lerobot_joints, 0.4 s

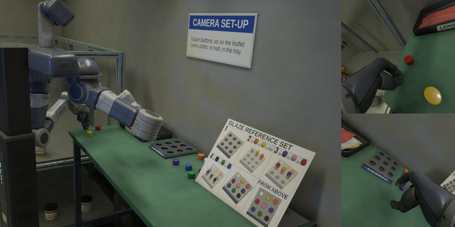R joints 69 73 -102 133 28 -85 82, 405 -223 118, 8 0 -100, 96 -26 8, 44, tips 15 17 124, 23 76 125, 6 76 125, -10 40 66, -22 39 59. L joints 55 -9 -28 122 -4 -73 5, 388 336 25, 9 -2 -100, -84 -54 -6, 0, tips 15 -42 124, 24 -52 125, 6 -50 125, -10 -40 63, -21 -39 57. Torso joints 606. Base. Camera -531 -1308 627, 68 69 -26, 72 -69 6
{"right_j1.pos": 69.2, "right_j2.pos": 73.2, "right_j3.pos": -102.3, "right_j4.pos": 133.1, "right_j5.pos": 28.5, "right_j6.pos": -84.8, "right_j7.pos": 81.7, "right_grip.pos": 46, "right_thumb_x.pos": 15.1, "right_thumb_y.pos": 17.2, "right_thumb_z.pos": 124.1, "right_index_x.pos": 23.5, "right_index_y.pos": 76.3, "right_index_z.pos": 125.3, "right_middle_x.pos": 6.3, "right_middle_y.pos": 76.5, "right_middle_z.pos": 125.5, "right_ring_x.pos": -9.6, "right_ring_y.pos": 40.4, "right_ring_z.pos": 66.3, "right_little_x.pos": -21.7, "right_little_y.pos": 39.2, "right_little_z.pos": 59.2, "left_j1.pos": 54.6, "left_j2.pos": -9.3, "left_j3.pos": -27.9, "left_j4.pos": 122.4, "left_j5.pos": -4.2, "left_j6.pos": -73.4, "left_j7.pos": 5.0, "left_grip.pos": 0, "left_thumb_x.pos": 15.3, "left_thumb_y.pos": -42.1, "left_thumb_z.pos": 124.1, "left_index_x.pos": 23.7, "left_index_y.pos": -51.7, "left_index_z.pos": 125.2, "left_middle_x.pos": 6.5, "left_middle_y.pos": -50.2, "left_middle_z.pos": 125.5, "left_ring_x.pos": -9.7, "left_ring_y.pos": -40.0, "left_ring_z.pos": 62.8, "left_little_x.pos": -20.9, "left_little_y.pos": -39.1, "left_little_z.pos": 56.8, "t1.pos": 605.8, "forward.pos": 0.0, "left.pos": 0.0, "turn_left.pos": 0.0}

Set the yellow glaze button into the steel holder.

{"right_j1.pos": 69.2, "right_j2.pos": 73.2, "right_j3.pos": -102.3, "right_j4.pos": 133.1, "right_j5.pos": 28.5, "right_j6.pos": -84.8, "right_j7.pos": 81.7, "right_grip.pos": 46, "right_thumb_x.pos": 15.2, "right_thumb_y.pos": 17.0, "right_thumb_z.pos": 124.1, "right_index_x.pos": 23.4, "right_index_y.pos": 77.0, "right_index_z.pos": 125.2, "right_middle_x.pos": 6.3, "right_middle_y.pos": 76.3, "right_middle_z.pos": 125.4, "right_ring_x.pos": -9.6, "right_ring_y.pos": 40.4, "right_ring_z.pos": 66.4, "right_little_x.pos": -21.5, "right_little_y.pos": 39.2, "right_little_z.pos": 59.1, "left_j1.pos": 54.4, "left_j2.pos": -8.5, "left_j3.pos": -28.2, "left_j4.pos": 123.6, "left_j5.pos": -4.3, "left_j6.pos": -75.3, "left_j7.pos": 5.6, "left_grip.pos": 1, "left_thumb_x.pos": 15.3, "left_thumb_y.pos": -37.0, "left_thumb_z.pos": 124.2, "left_index_x.pos": 24.2, "left_index_y.pos": -56.9, "left_index_z.pos": 125.3, "left_middle_x.pos": 6.4, "left_middle_y.pos": -56.8, "left_middle_z.pos": 124.7, "left_ring_x.pos": -9.7, "left_ring_y.pos": -40.0, "left_ring_z.pos": 63.3, "left_little_x.pos": -21.1, "left_little_y.pos": -39.5, "left_little_z.pos": 57.3, "t1.pos": 605.9, "forward.pos": 0.0, "left.pos": -0.1, "turn_left.pos": 0.0}
